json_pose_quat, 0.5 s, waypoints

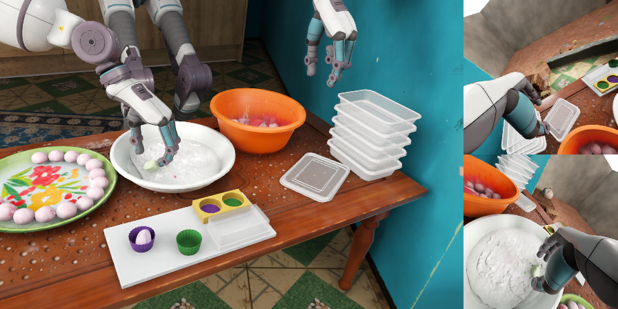R 606 -209 59, 1 -1 -100, 84 54 0, 50, tips 21 23 153, 33 93 155, 9 93 154. L 712 155 247, -1 0 -100, -100 0 1, 28, tips 21 -25 153, 22 -91 155, 9 -54 93. Camera 1280 -424 504, -71 46 -53, 49 87 9
{"right": {"position": [0.606, -0.209, 0.059], "rotation": [0.010, 0.480, 0.877, -0.003], "gripper": 0.050, "thumb": [0.021, 0.023, 0.153], "index": [0.033, 0.093, 0.155], "middle": [0.009, 0.093, 0.154]}, "left": {"position": [0.712, 0.155, 0.247], "rotation": [0.004, 0.707, -0.707, -0.003], "gripper": 0.028, "thumb": [0.021, -0.025, 0.153], "index": [0.022, -0.091, 0.155], "middle": [0.009, -0.054, 0.093]}}

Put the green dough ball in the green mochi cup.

{"right": {"position": [0.608, -0.210, 0.039], "rotation": [0.005, 0.345, 0.939, -0.001]}, "left": {"thumb": [0.021, -0.024, 0.153]}}
